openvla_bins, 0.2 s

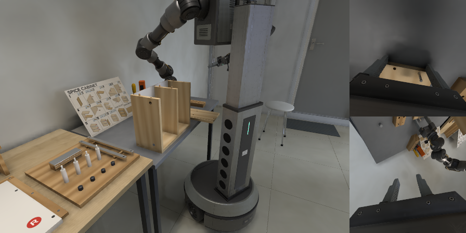R 294 -422 1555, -94 33 4, -3 3 -100, 45. L -25 -59 1425, 2 91 41, 47 -37 80, 100. Base. Camera 1279, -3 -91 -40

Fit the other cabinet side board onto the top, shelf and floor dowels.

127 163 111 70 124 129 104 147 132 119 128 128 128 231 128 128 128
